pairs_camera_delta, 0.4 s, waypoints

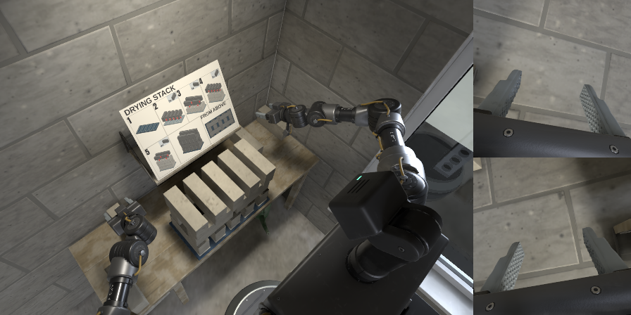R 129 -215 1361, -59 -24 77, -75 53 -40, 74. L -421 181 1057, -64 -20 75, -69 59 -43, 74. Base. Camera 2068, 5 -56 -83

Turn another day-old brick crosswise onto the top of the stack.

R: position x=-6 y=+57 z=+84 | L: position x=-6 y=+57 z=+85 | base forward=+0 left=+0 turn_left=+0.0
